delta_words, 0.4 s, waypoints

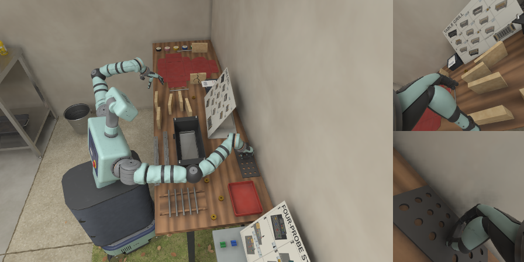R 291 1145 900, 0 100 0, 99 0 13, 18, tips 13 17 104, 13 59 105, 5 37 57. L -277 974 1380, 0 100 0, -88 0 -47, 81, tips 13 10 103, 18 -89 104, 3 -90 105. Base. Camera 2026, 0 72 70, 100 0 0

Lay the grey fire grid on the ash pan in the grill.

R left 5 up 20 close 14t505542479i507461478m500500497 L right 2 B500499501
